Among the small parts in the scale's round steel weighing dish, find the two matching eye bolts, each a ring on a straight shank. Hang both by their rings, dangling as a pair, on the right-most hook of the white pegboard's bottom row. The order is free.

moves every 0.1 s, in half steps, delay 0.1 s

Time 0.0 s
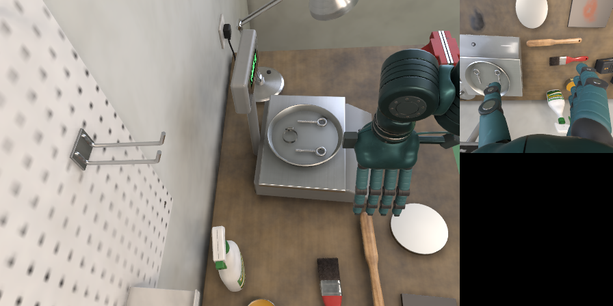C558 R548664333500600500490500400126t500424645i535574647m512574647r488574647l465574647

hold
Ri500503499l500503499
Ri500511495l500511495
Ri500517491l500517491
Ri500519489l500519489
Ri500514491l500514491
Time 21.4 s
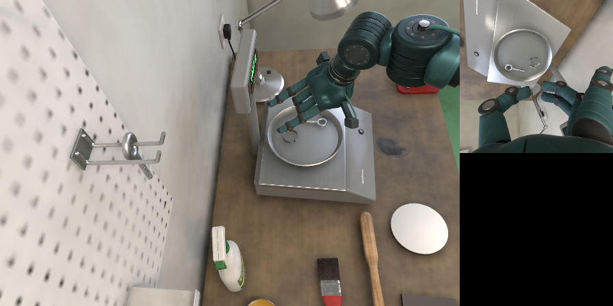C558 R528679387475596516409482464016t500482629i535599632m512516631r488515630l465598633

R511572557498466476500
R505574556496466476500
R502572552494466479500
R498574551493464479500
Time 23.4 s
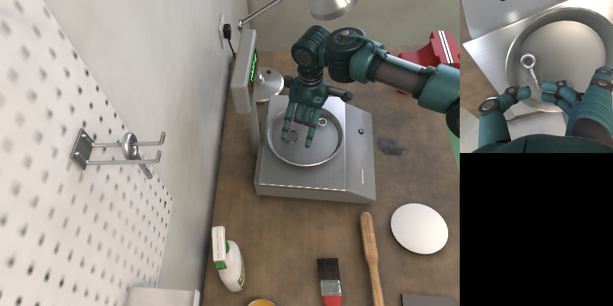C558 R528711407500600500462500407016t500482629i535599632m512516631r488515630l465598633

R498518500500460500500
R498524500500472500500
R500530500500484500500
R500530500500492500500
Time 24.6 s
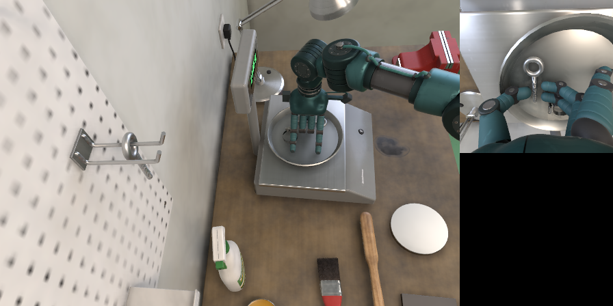C558 R527720407500600500484500401015t500482629i535599632m512516631r488515630l465599633

Rt500504500i500504497m500496500r500497500l500504496
R500498500t500505500m500495500r500495500l500502498
Rt500505500m500495500
Rt500505500m500495500r500495500
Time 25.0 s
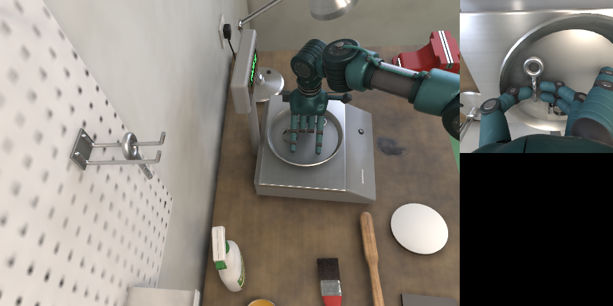C558 R527720407500600500484500401008t500485629i535602630m512512631r488512630l465599632

Rt500504500m500495500r500495500
Rt500504500m500495500r500495500
Rt500504500m500495500r500495500
Rt500500499m500499500r500500499
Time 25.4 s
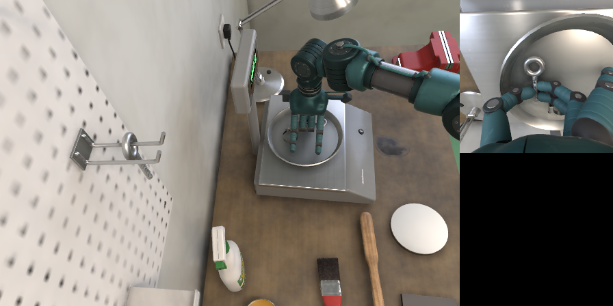C558 R527720407500600500484500401002t500488629i535603629m512507631r488508631l465600632

R500500500t500502497i500497502m500498498r500498498l500501499
Rt500503496i500494505m500497497l500497502
Ri500494505l500494505
Rt500505497i500494505m500496498r500497499l500494505
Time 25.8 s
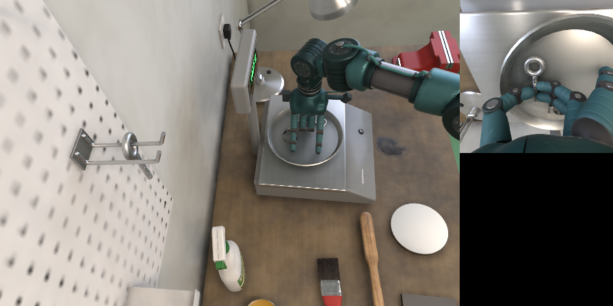C558 R527720407500600500484500401002t500488628i535598633m512507631r488508630l465596635

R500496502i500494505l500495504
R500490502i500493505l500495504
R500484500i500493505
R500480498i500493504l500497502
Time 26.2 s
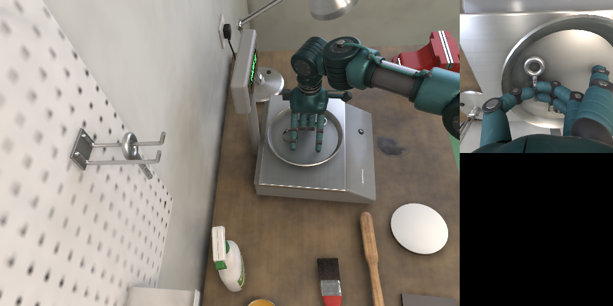C558 R528718407500600500484500401002t500488629i535591638m512507631r488508630l465591639

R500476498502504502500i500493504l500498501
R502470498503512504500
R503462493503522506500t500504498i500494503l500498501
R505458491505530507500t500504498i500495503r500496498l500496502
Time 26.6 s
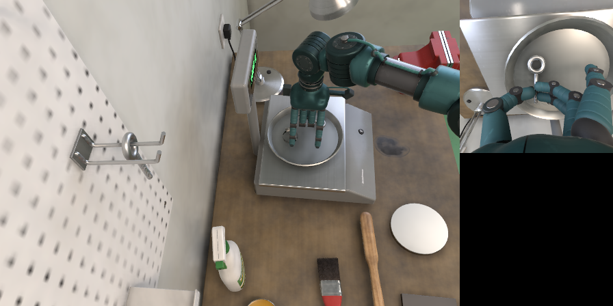C558 R528712407498600502476501403000t500489628i535584642m512504629r488508631l465588640

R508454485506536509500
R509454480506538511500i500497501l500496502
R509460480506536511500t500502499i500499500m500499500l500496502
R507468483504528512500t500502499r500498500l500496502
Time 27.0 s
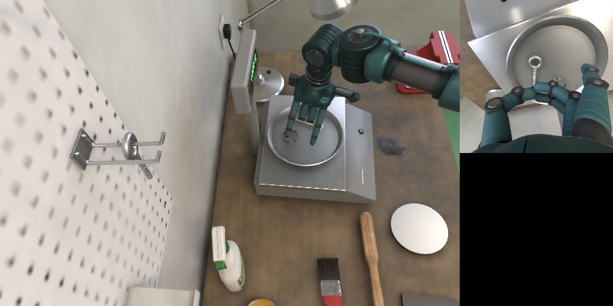C558 R529704403492599507453502412000t500491627i535579645m512504629r488505629l465584642

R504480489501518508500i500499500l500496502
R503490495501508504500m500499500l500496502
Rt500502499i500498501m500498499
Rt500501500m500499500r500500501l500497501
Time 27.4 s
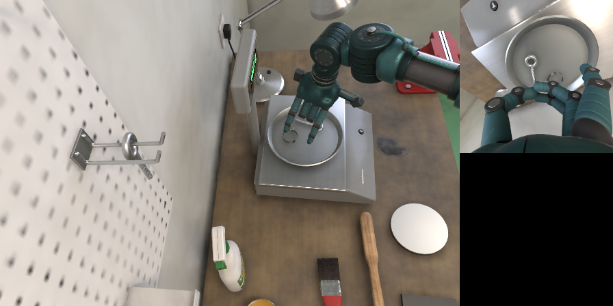C558 R530701402489599509445501416000t500492627i535578645m512503629r488504630l465580645

Ri500505498l500503498
R500502500500502500500i500507497m500500501l500506497
R500506500498504498500t500498501i500511494m500503501r500503500l500511494
R502514498495508497500t500494501i500514492m500508501r500508500l500514492
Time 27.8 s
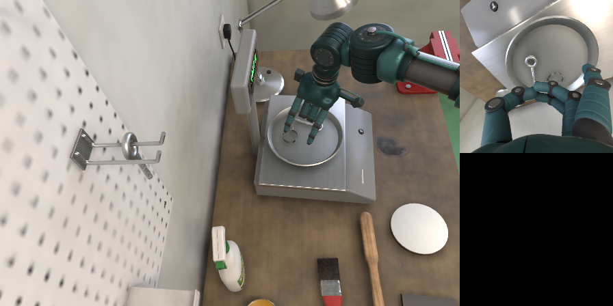C558 R530701402489599509444501417000t500492627i535584642m512504630r488504630l465584642

R503528495493514493500t500491501i500513491m500512500r500511500l500516489
R507542491490522489500t500491500i500512491m500510500r500510500l500513491
R507552491490524487500t500494500i500505496l500509492
R507554491490522489500t500496500
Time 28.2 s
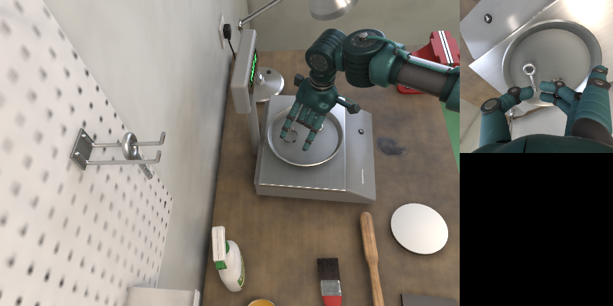C558 R531709400496600504434500425013t500484628i535596635m512515630r488515630l465600631

R503552493493516493500i500504497
R504542497495508497500i500504496
R502532498498504498500i500504496l500501500
R502524500
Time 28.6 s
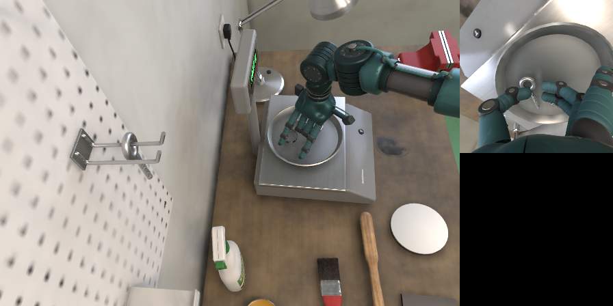C558 R532718399500600500429500430015t500482628i535599633m512516630r488516630l465603629

R502514500i500502498
R504508499
R508504499
R514502498
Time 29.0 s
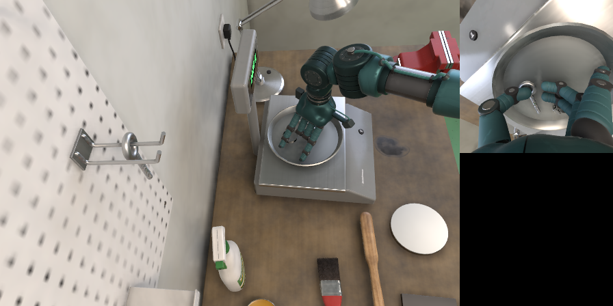C558 R532719399500600500428500430015t500482627i535597634m512516630r488516630l465603629

R518502497t500499501i500503498
R520502497
R516500497t500499502i500504496
R512498500i500504496
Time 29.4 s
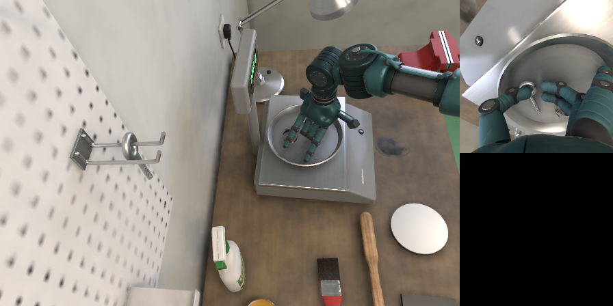C558 R536719398500600500429500430015t500482628i535599632m512516630r488516630l465603629

R506494501500498500500
R502488502500496500500
R496482503500490500500
R493478507500482500500t500500499
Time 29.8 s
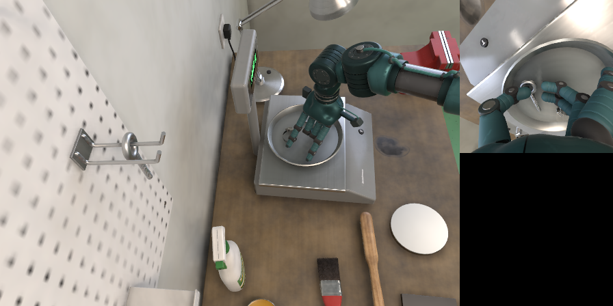C558 R536717399500600500431500428016t500481629i535602629m512516630r488516630l465603629

R486478514500472500500
R483482519500466500500
R480488524500464500500
R480494524500468500500
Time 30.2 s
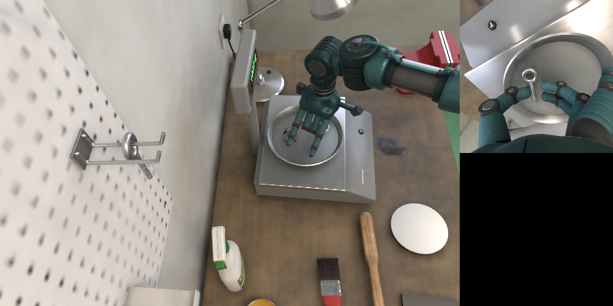C558 R533713402500600500448500415016t500482628i535603629m512516630r488516630l465603629

R481500521500478500500
R484500517500488500500
R490502512500494500500
hold
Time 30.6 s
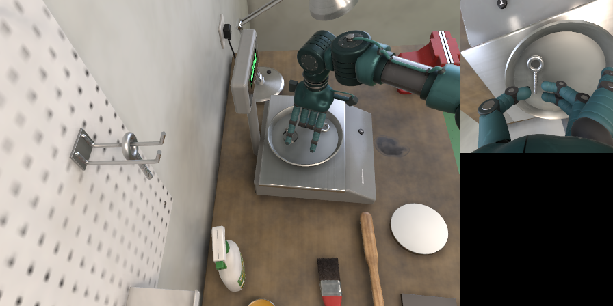C558 R530714406500600500458500409016t500482628i535603629m512516630r488516630l465603629

R498500502
hold
hold
hold
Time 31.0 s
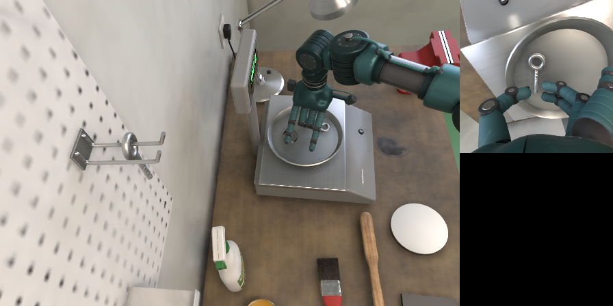C558 R530714406500600500458500409016t500482628i535603629m512516630r488516630l465603629

R500506498500502500500
R499512496500504500500
R499520496
R500524498500502500500
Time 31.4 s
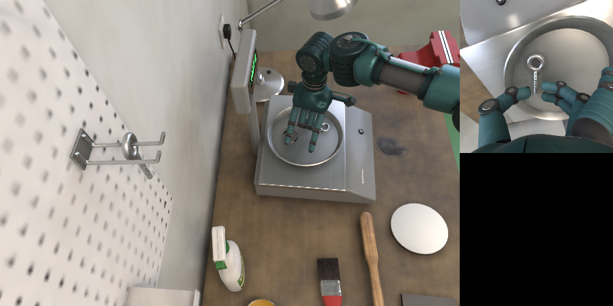C558 R530716406500600500456500410016t500482628i535603629m512516630r488516630l465603629

R500524498500502500500
R500520498
R500514500
R500512500
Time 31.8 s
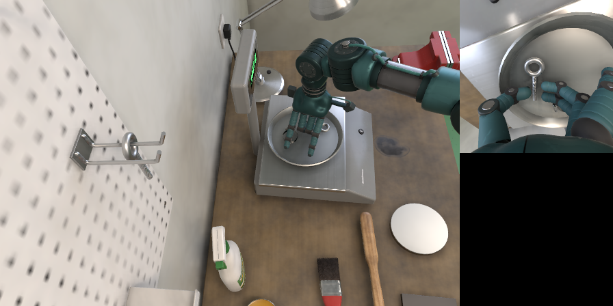C558 R530720405500600500455500410016t500482628i535603629m512516630r488516630l465603629

hold
R500502500
hold
hold
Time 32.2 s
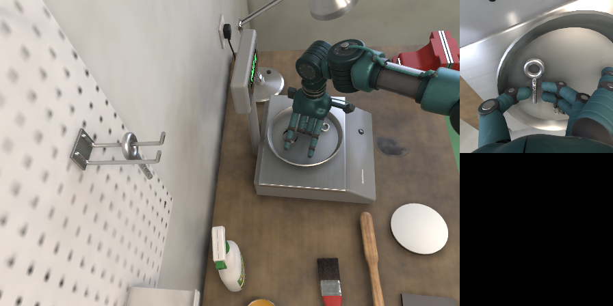C558 R530720405500600500455500410016t500482628i535603629m512516630r488516630l465603629

hold
Rt500503500m500497500r500497500
Rt500505500m500495500r500495500
hold
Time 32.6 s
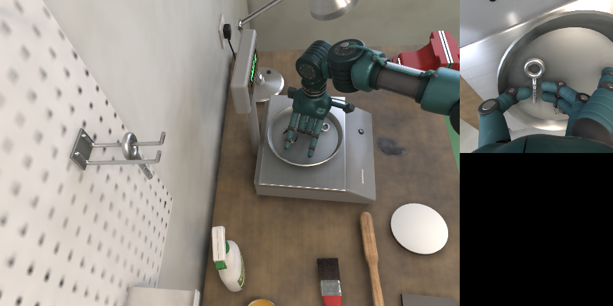C558 R530720405500600500455500410013t500483628i535603629m512514630r488514630l465603629

Rt500504500m500495500r500495500
Rt500504500m500495500r500495500
Rm500495500r500495500
Rt500504500m500495500r500495500
